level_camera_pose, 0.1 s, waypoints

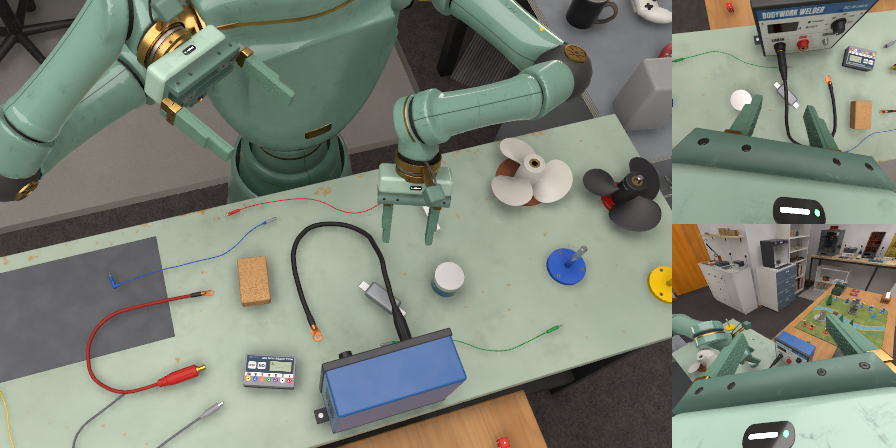R -67 612 432, 78 22 -58, -54 -21 -81, 110. L 161 915 429, 0 88 -47, -100 4 6, 58. Camera 1129, 4 90 44, 100 -5 0
R483653358578522442446479419110 L540729357500588453400504506058

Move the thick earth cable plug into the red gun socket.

L540736347508590458401501484051
